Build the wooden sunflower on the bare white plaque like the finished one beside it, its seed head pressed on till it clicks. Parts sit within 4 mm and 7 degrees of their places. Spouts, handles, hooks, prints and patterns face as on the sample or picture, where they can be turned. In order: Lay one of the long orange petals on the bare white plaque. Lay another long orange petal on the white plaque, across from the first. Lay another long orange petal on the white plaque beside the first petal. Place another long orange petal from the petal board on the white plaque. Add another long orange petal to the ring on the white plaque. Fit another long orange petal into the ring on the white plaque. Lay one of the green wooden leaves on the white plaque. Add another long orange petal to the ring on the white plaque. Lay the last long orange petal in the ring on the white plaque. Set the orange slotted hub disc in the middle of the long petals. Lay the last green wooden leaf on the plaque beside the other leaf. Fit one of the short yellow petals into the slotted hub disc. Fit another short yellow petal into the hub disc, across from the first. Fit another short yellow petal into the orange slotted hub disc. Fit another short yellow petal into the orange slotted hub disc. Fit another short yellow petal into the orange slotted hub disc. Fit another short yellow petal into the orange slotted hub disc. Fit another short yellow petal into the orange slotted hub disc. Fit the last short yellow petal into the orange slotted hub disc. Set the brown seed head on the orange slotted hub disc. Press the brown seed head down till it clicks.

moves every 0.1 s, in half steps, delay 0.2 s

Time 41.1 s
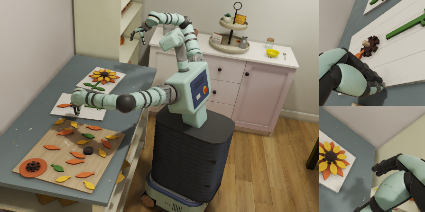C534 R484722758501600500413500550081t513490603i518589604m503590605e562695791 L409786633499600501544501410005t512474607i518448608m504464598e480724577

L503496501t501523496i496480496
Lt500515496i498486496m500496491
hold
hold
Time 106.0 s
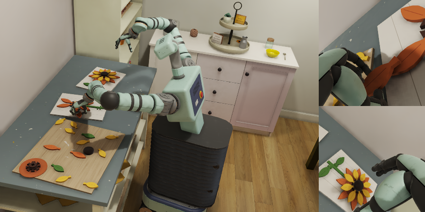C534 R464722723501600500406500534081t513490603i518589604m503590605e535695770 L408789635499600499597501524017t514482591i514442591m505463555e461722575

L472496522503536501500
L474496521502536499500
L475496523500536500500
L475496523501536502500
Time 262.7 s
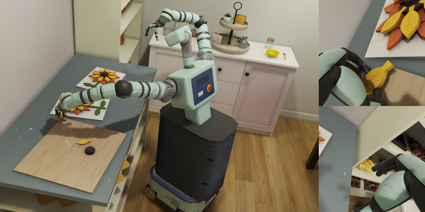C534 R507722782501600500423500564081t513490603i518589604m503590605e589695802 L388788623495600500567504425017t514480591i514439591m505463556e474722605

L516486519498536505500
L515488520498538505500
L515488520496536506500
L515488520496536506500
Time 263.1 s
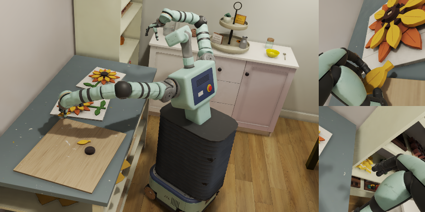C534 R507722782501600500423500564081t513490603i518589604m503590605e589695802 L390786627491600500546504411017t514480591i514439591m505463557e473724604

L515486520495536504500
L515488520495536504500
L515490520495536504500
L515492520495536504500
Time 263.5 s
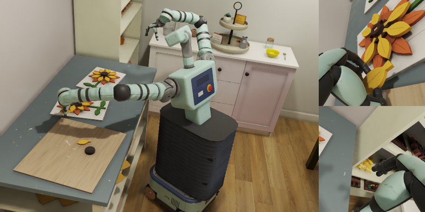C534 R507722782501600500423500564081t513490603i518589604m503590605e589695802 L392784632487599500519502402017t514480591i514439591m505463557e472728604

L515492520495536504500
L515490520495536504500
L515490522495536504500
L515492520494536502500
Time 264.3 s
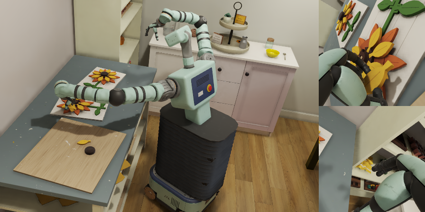C534 R507722782501600500423500564081t513490603i518589604m503590605e589695802 L396782641481598500464493407017t514480591i514439591m505463557e465737609

L513492521494536500500
L513492521494536500500
L513492521494536500500
L513492521494536500500
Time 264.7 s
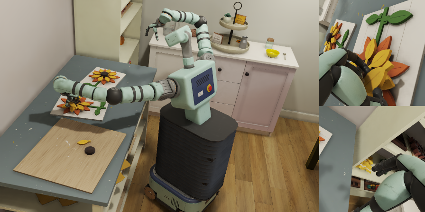C534 R507722782501600500423500564081t513490603i518589604m503590605e589695802 L398781646481598501440489421017t514480591i514439591m505463557e461739614

L515494520494536500500
L515496520493536499500
L513498521493536499500
L513498521493536499500
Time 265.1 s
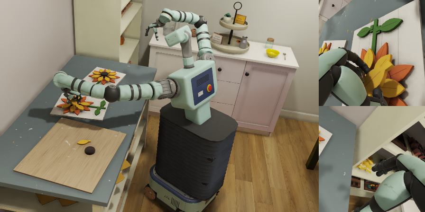C534 R507722782501600500423500564081t513490603i518589604m503590605e590695802 L401780651482598501418486444017t514480591i514439591m505463557e458739620

L513498521493536499500
L513498521495536498500
L513498521495536498500
L513498521495536498500
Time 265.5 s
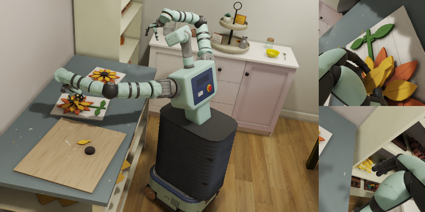C534 R507722782501600500423500564081t513490603i518589604m503590605e589695802 L402781655483599502407485466017t514480591i514439591m505463557e456737626

L513500521495536498500
L513500521494536496500
L513500521494536496500
L513500521494536496500
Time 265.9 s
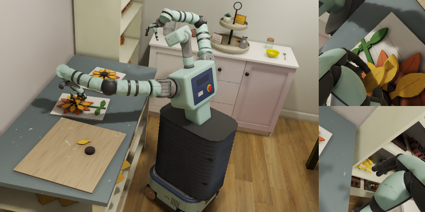C534 R507722782501600500423500564081t513490603i518589604m503590605e589695802 L405781660487599502401487498017t514480591i514439591m505463557e454735632

L513500521494536496500e496484534
L513500521496536495500e495480536
L513498521496536495500e496486534
L513500521496536495500e496488534
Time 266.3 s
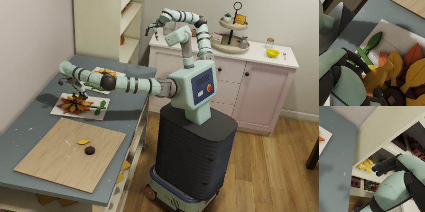C534 R507722782501600500423500564081t513490603i518589604m503590605e589695802 L406782664490600501403490523017t514480591i514439591m505463557e453732638

L512500519496536495500e496486534
L513502521498536494500
L511502522498536494500
L511502522498536494500
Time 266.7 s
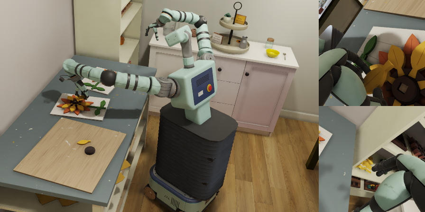C534 R507722782501600500423500564081t513490603i518589604m503590605e589695802 L409783669495600501415496552017t514480591i514439591m505463557e452729643

L512504519498534494500
L510506515499530496500
L510508513499524496500
L506512510499518498500
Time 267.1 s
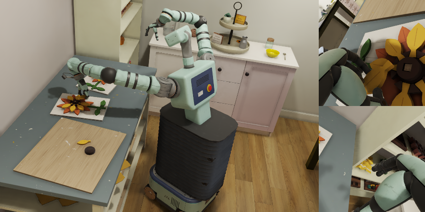C534 R507722782501600500423500564081t513490603i518589604m503590605e589695802 L410785673499600500428499570017t514480591i514439591m505463557e452727647

L505514507499510498500
L505508502
L504500500500502500500
hold
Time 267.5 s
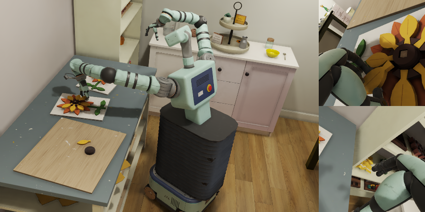C534 R507722782501600500423500564081t513490603i518589604m503590605e589695802 L411788674501600499435501576017t514480591i514439591m505463557e452728649

hold
hold
L502496499
L501496497
L501496497
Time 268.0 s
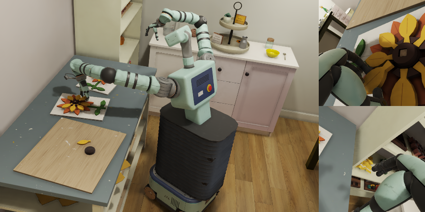C534 R507722782501600500423500564081t513490603i518589604m503590605e589695802 L411788674501600499435501576017t514480591i514439591m505463557e452728649

hold
hold
L501498504
L500500506499500503500
L501502504
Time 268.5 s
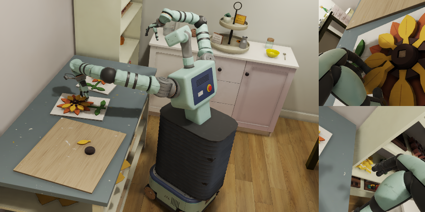C534 R507722782501600500423500564081t513490603i518589604m503590605e589695802 L411788674501600499435501576017t514480591i514439591m505463557e452728649

L504502500501500502500
L507502495503500501500
L507502495503500503500
L506502498504500505500
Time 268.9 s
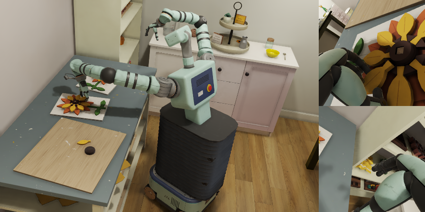C534 R507722782501600500423500564081t513490603i518589604m503590605e589695802 L410789675499600499435500576017t514480591i514439591m505463557e452729648

L504502499504500505500
L502500499506500504500
L502500499
hold
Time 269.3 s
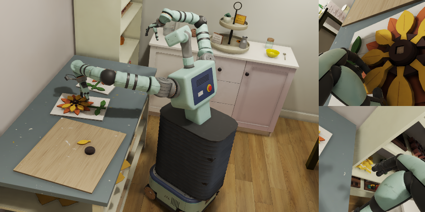C534 R507722782501600500423500564081t513490603i518589604m503590605e589695802 L411791674496600503435496576017t514480591i514439591m505463557e452730645

hold
L504496500501500502500
hold
hold
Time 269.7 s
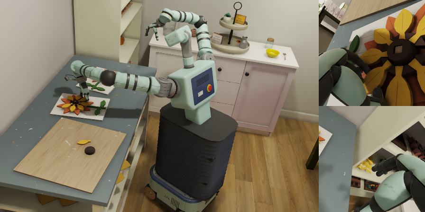C534 R507722782501600500423500564081t513490603i518589604m503590605e589695802 L410791675496600504435494576017t514480591i514439591m505463557e452730645

Lt501499499i500501500
L502496499500502500500t500499500
Lt500501500i500499500
hold
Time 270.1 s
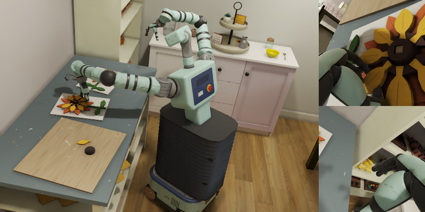C534 R507722782501600500423500564081t513490603i518589604m503590605e589695802 L411791674495600504436494576017t514480590i514438592m505463557e452730644

L504496499t500502500i500498500
hold
L504496499
Lt500502500m500500502
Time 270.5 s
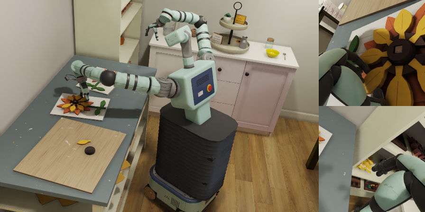C534 R507722782501600500423500564081t513490603i518589604m503590605e589695802 L411791674495600504436494577020t514482591i514437592m505463557e452730644

Lm500500504
Lm500500504
L504494499t499503500i499498500m500500503
L504480499i500498500m500500502
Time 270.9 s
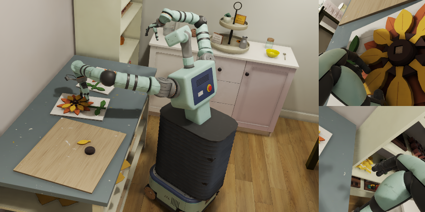C534 R507722782501600500423500564081t513490603i518589604m503590605e589695802 L411791674495600504436494577021t514484591i514436592m505463560e452730644

L504468499
L507472484
L509482468499504498500
L510488444497506499500
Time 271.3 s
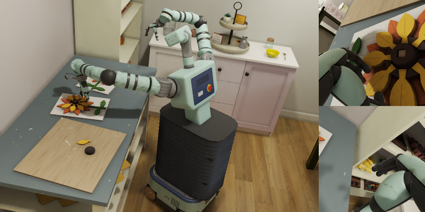C534 R507722782501600500423500564081t513490603i518589604m503590605e589695802 L411786673495600504436494577025t513486591i514434592m505463562e453727643

L515488425497508499500
L518490406497508497500
L519494397497510497500
L518500396497510497500
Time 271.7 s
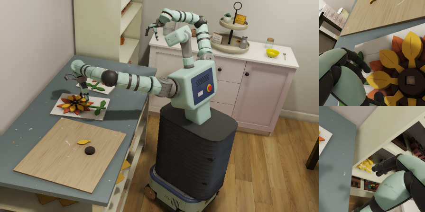C534 R507722782501600500423500564081t513490603i518589604m503590605e589695802 L413785660496600503440495580025t513486591i514434592m505463562e457724630

L518504396496510495500
L520504395497510497500
L520504395497510497500
L520504395497510499500
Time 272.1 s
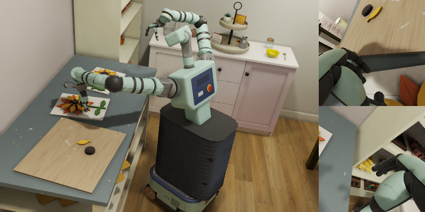C534 R507722782501600500423500564081t513490603i518589604m503590605e589695802 L417786633499600501447499585025t513486591i514434592m505463562e465724614

L520504395497510499500
L520504395498510501500
L518504394498510501500
L518502396498510501500
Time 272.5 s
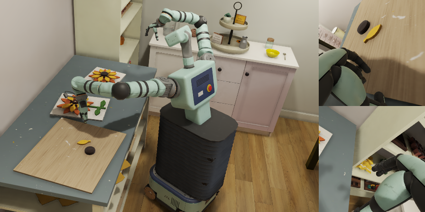C534 R507722782501600500423500564081t513490603i518589604m503590605e589695802 L421788610500600500454500589025t513486591i514434592m505463562e476725601

L519502397498510501500
L518502411498510501500
L515502429498508501500
L511504452500504500500
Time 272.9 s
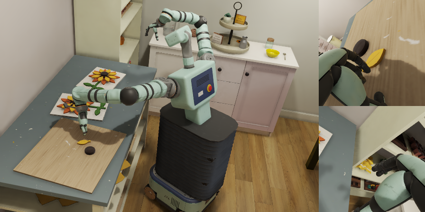C534 R507722782501600500423500564081t513490603i518589604m503590605e589695802 L425789587500600500461501592025t513486591i514434592m505463562e486726593

L507504469500502500500
L503502486
hold
hold
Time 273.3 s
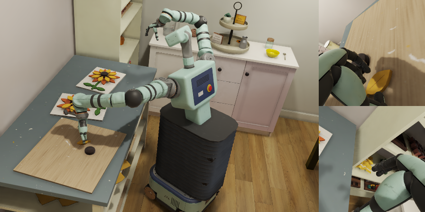C534 R507722782501600500423500564081t513490603i518589604m503590605e589695802 L426791580501600500463501593025t513486591i514434592m505463562e488726592

hold
hold
L505504502
L506512504498502501500
L505512502
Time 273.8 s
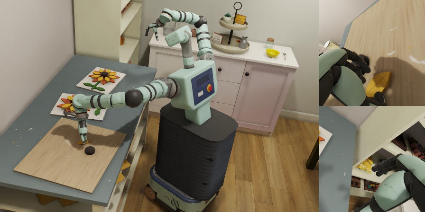C534 R507722782501600500423500564081t513490603i518589604m503590605e589695802 L426791580500600499463501593025t513486591i514434592m505463562e488726592

L504510500
L502506499
L502502499
L503500501
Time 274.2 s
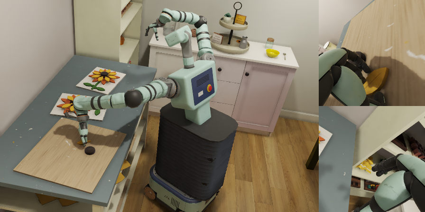C534 R507722782501600500423500564081t513490603i518589604m503590605e589695802 L426795580500600499464501593025t513486591i514434592m505463562e488726592

hold
Lt500501500
Lt501498500i500503500
Lt501496500i500505500
hold
Li500505500
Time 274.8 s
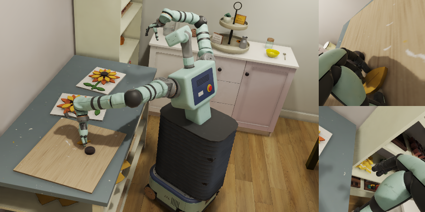C534 R507722782501600500423500564081t513490603i518589604m503590605e589695802 L426795580500600498464502593024t513486590i514435591m505463562e487726592

Li500505500
Lt500498500
Lt499501500i500501500
Lt499498500i500502500m500500498
